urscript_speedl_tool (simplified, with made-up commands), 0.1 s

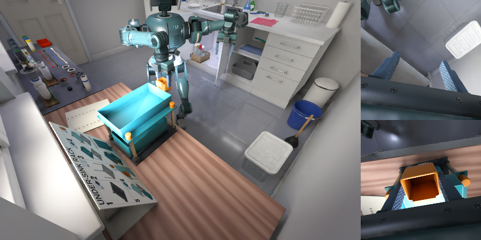R -84 479 746, 1 100 1, 75 0 -66, 62. L 276 463 1054, 0 100 0, 97 0 -25, 79. Base. Camera 742, 0 71 70, 100 0 0

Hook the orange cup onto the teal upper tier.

right: speedl(in_tool([-0.021, 0.000, 0.027, -0.01, -0.04, -0.02]), a=5)
right: rq_move(134)
left: speedl(in_tool([0.000, 0.000, 0.000, 0.00, 0.00, 0.00]), a=5)
left: rq_move(72)
set_base([0.000, 0.000, 0.00])
